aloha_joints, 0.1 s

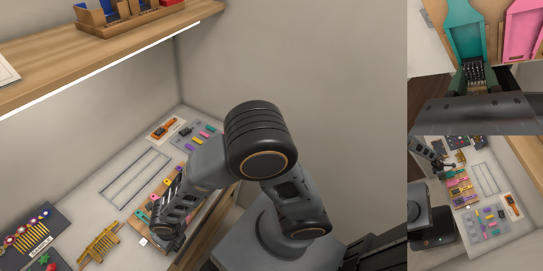R joints -46 24 130 2 27 33, 295 246 52, -2 1 -100, 17 -98 -1, 35. Torso joints 493. Base. Camera 89 321 759, 47 -49 -73, -71 -70 1
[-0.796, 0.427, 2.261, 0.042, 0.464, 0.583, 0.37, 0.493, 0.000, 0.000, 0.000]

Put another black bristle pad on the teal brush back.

[-0.779, 0.447, 2.225, 0.029, 0.479, 0.579, 0.01, 0.493, 0.000, 0.000, 0.000]
